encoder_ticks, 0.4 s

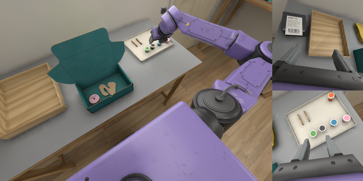R joints 73 91 111 119 44 84 24, 514 -439 124, 52 -16 -84, -29 -96 0, 49. L joints 55 123 124 131 100 39 -3, 442 418 177, 71 -20 -68, -12 -98 16, 94. Torso joints 657. Base. Camera 104 -36 554, 40 -26 -88, -55 -84 0
2883,3079,3311,3396,2548,3002,2320,49,2679,3450,3454,3543,3189,2494,2011,94,657,0,0,2048

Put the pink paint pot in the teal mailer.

2898,3050,3289,3267,2458,3066,2412,49,2679,3450,3454,3542,3189,2494,2011,94,657,0,0,2048
